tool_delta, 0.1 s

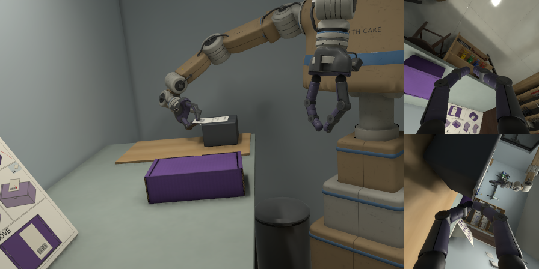R -49 258 1261, 43 21 -88, 37 -93 -4, 0, tips 0 -4 144, 0 7 145. L 221 188 742, -17 98 -11, 54 0 -84, 5, tips 0 11 146, 0 -10 146. Base. Camera 344, -3 24 97, 99 11 0

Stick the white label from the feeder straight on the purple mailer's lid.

R499500498501500500500t500527481i500459468 L500500500500500500501t500499500i500499500 B500500500
